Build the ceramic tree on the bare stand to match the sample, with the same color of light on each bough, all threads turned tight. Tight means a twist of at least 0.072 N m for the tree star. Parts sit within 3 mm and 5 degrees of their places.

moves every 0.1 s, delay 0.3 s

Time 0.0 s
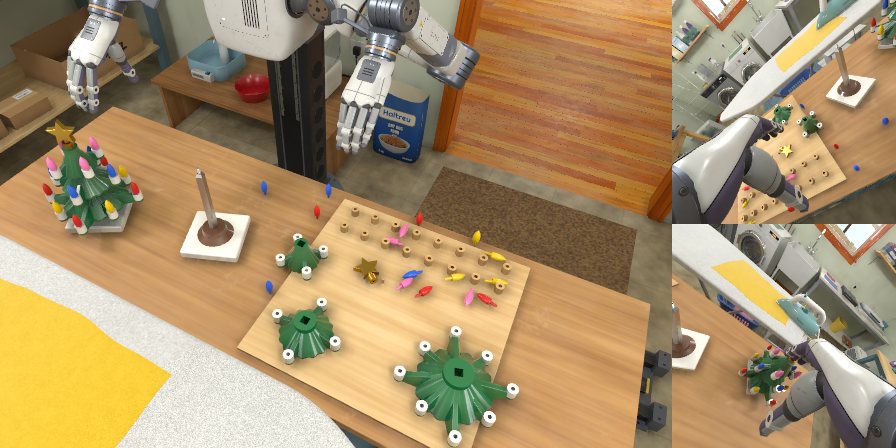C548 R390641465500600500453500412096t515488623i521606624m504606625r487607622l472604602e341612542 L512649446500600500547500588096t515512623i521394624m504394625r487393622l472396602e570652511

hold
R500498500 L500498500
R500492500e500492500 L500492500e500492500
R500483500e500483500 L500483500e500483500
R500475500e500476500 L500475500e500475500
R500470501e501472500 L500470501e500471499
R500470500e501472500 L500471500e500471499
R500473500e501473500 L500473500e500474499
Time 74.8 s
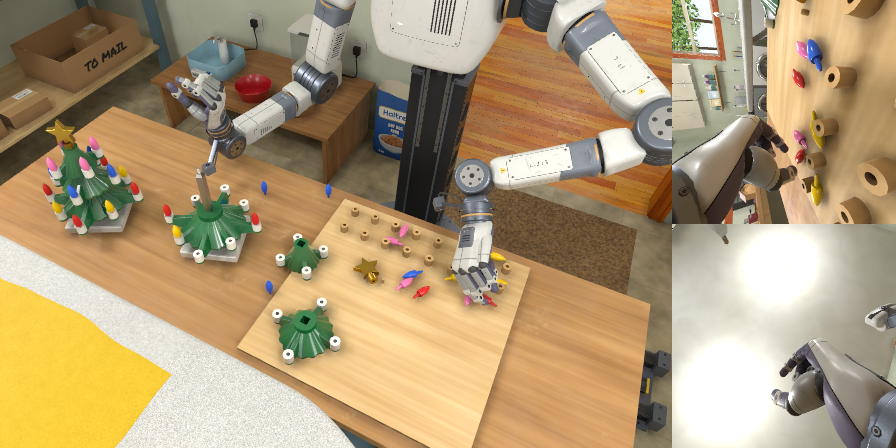C548 R419643474432427494570438464012t515528625i515565625m506544574r490540566l478539559e488689550 L575701384553571453567500574012t515472625i515434626m506456574r490460566l478461560e642631419

R497496504483489491500e498500493
R497496504483490491500e496499493
R497496504483490491500e497499493
R497496504483490491500e501500492
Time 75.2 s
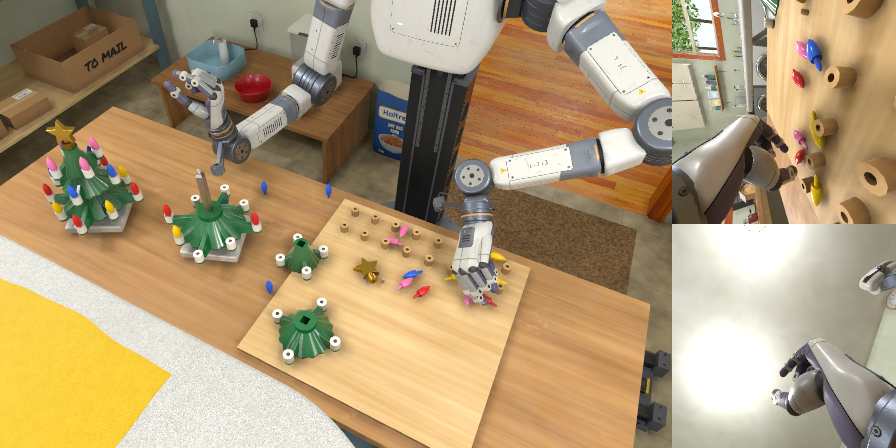C548 R418642476423436498564423490012t515528625i515565625m506544574r490540566l478539559e487689548 L575701384553571453567500574012t515472625i515434626m506456574r490460566l478461560e642632419

R497496504482490491500e500500492
R497496504482490491500e498500493
R497496504483490491500e498499494
R497497505482491491500e496499495
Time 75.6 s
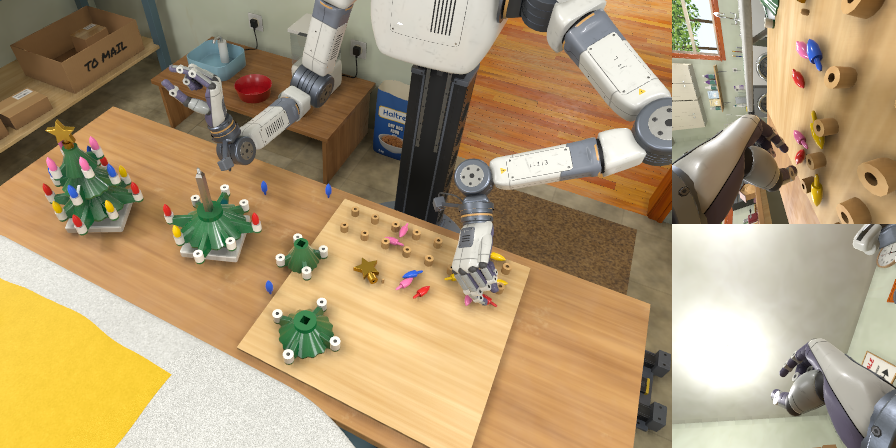C548 R417640478416446500554417516012t515528625i515565625m506544574r490540566l478539559e486689545 L575701384553571453567500574012t515472625i515434626m506456574r490460566l478461560e642632419

R497497504482491491500e497499494
R497496504482491492500e497499493
R497496504482491492500e496499495
R497496505481492492500e497499494
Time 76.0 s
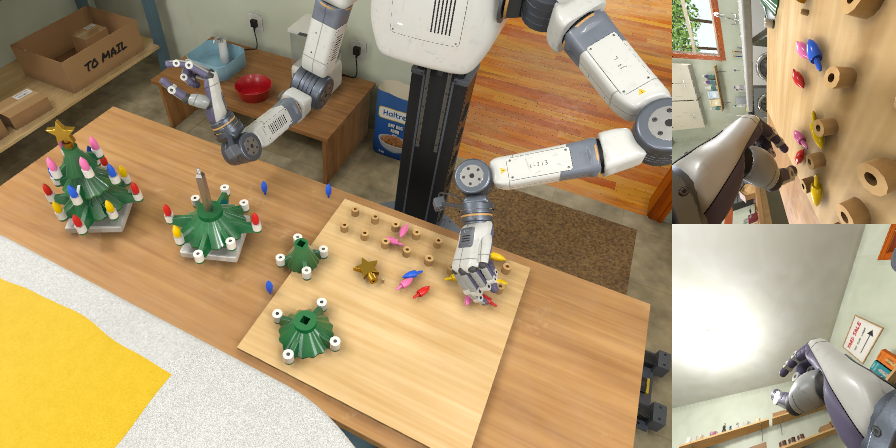C548 R415639479410456500540418542012t515528625i515565625m506544574r490540566l478539559e485688543 L575701384553571453567500574012t515472625i515434626m506456574r490460566l478461560e642631419

R497497505481492491500e501500492
R497497505482492491500e498499493
R497497504482492491500e497499495
R497497504482493491500e500499493
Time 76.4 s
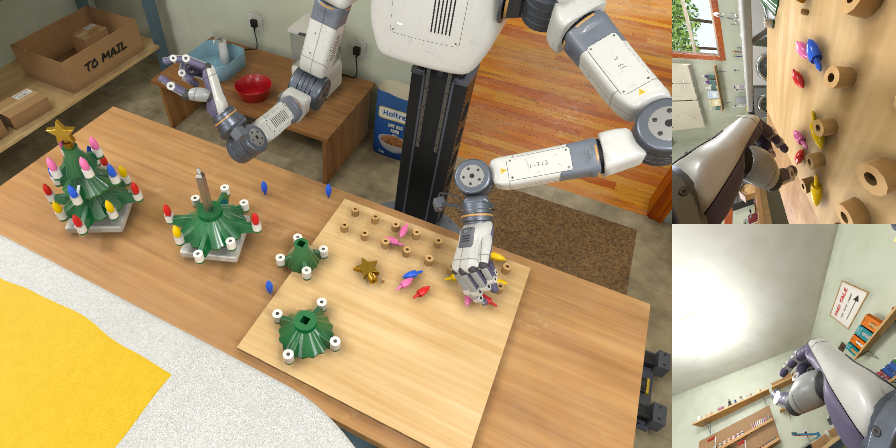C548 R414638481406466499525428565012t515528625i515565625m506544574r490540566l478539559e484688540 L575701384553571453567500574012t515472625i515434626m506456574r490460566l478461560e642632419

R497497505481493491500e499499492
R497496505481493491500e495498494
R497496504481493491500e497499493
R497497504481493490500e499499492
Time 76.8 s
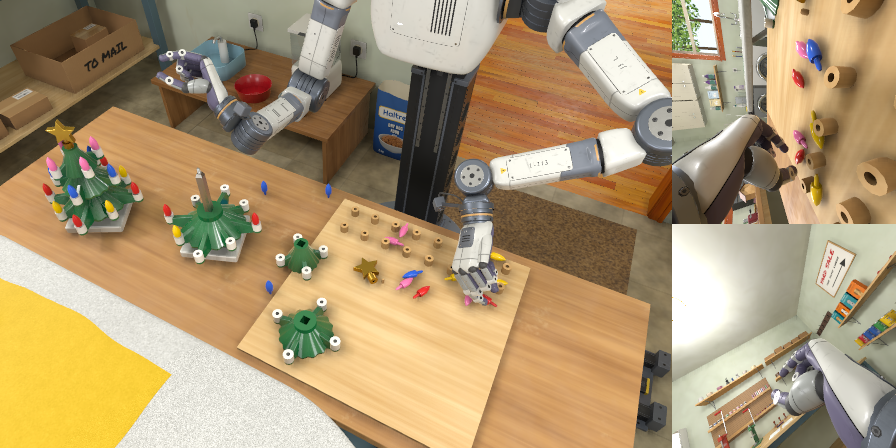C548 R412638483403477496510444582012t515528625i515565625m506544574r490540566l478539559e483688538 L575701384553571453567500574012t515472625i515434626m506456574r490460566l478461560e642632419

R497498504481494490500e496498494
R498497504481494490500e496497493
R498497504482494490500e501499490
R498498503483494490500
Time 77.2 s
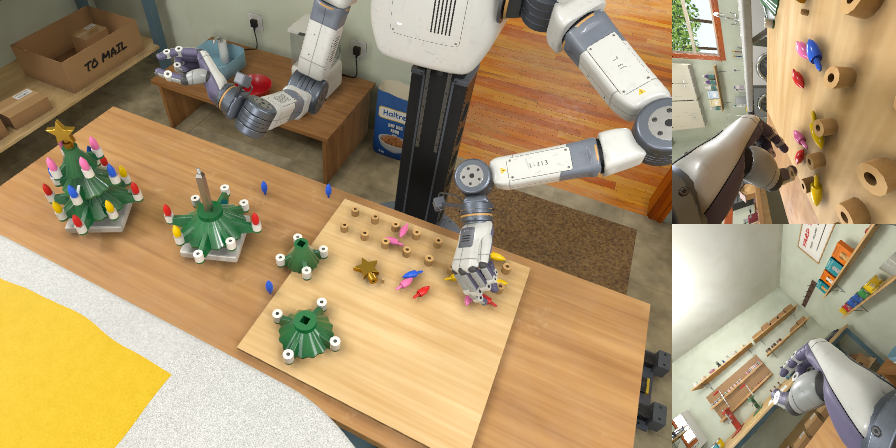C548 R411637484401487491496466594012t515528625i515565625m506544574r490540566l478539559e483687535 L575701384553571453567500574012t515472625i515434626m506456574r490460566l478461560e642632419

R499498502485495492500
R499499501490497495500
hold
hold
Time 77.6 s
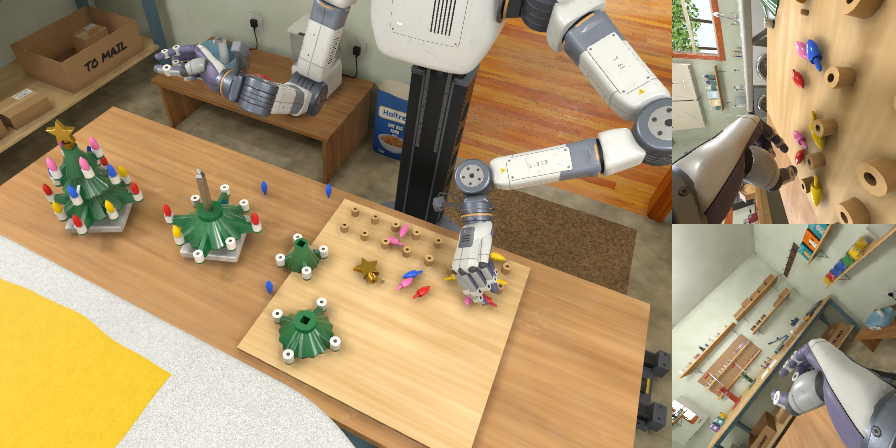C548 R410636485401497485485491598012t515528625i515565625m506544574r490540566l478539559e483687532 L575701384553571453567500574012t515472625i515434626m506456574r490460566l478461560e642632419

hold
L500505500
L501510500500500501500
L501514500
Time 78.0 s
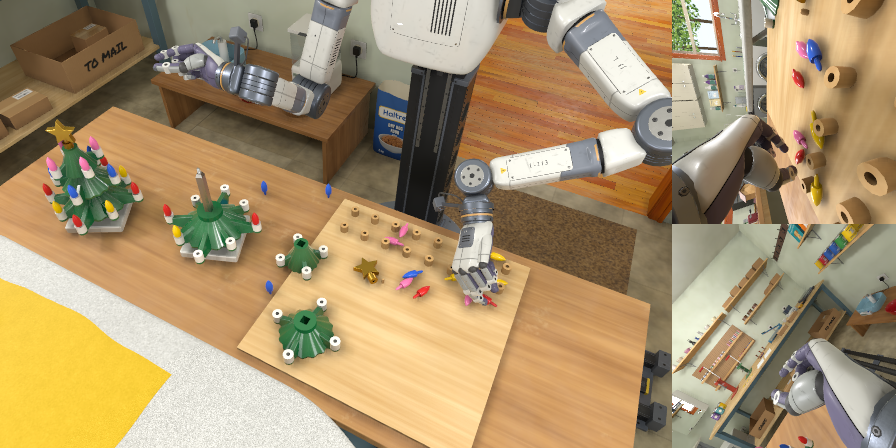C548 R410636485402500482482501598012t515528625i515565625m506544574r490540566l478539559e484687530 L575701384553571453567500574012t515472625i515434626m506456574r490460566l478461560e642632419

L500513500
hold
L499503500
hold
